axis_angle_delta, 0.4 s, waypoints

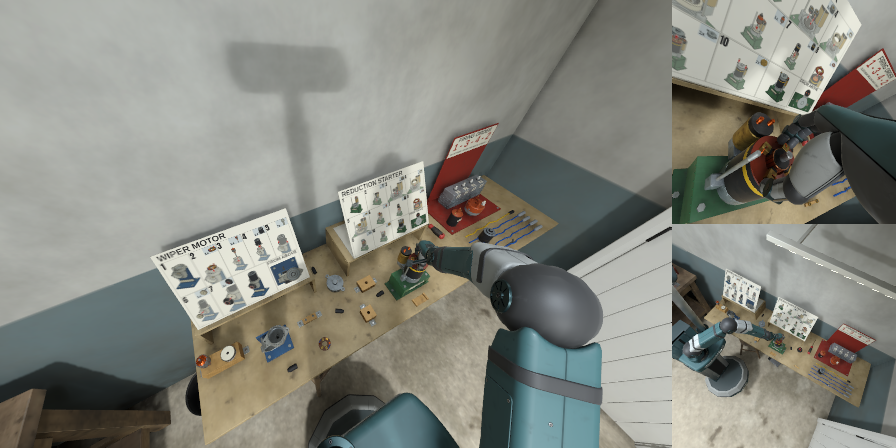R 470 484 211, 4 0 -100, 64 77 3, 54, tips 16 18 124, 25 83 124, 7 90 126. Base. Head 62 50. Camera -24 241 961, 30 57 -77, 88 -47 0

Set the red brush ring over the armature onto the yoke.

position: 0.0 0.0 2.2; rotation: -0.62 0.77 -0.13 0.2; gripper: 7.1; thumb: -0.1 -1.2 0.0; index: -0.1 0.6 0.2; middle: -0.1 0.2 0.0
base: 0.0 0.0 0.0
